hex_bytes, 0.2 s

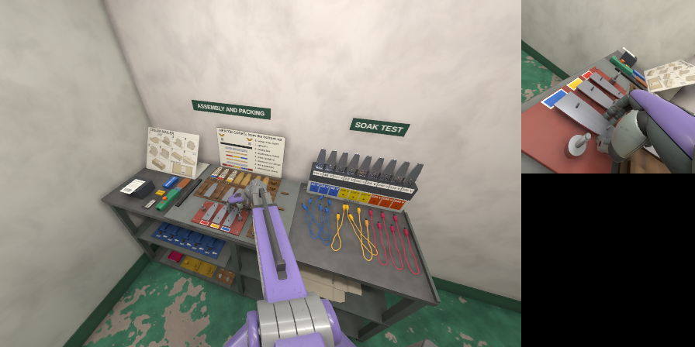R -142 778 645, -9 99 -4, -95 -8 30, 28, tips 15 28 122, 23 72 123, 6 69 122, -8 29 64, -17 31 57. Base. Camera 1616, 0 62 78, 100 0 0

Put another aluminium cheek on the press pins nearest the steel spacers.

800800800800800800DCB800800800800800800800800800800800800800800800800800800
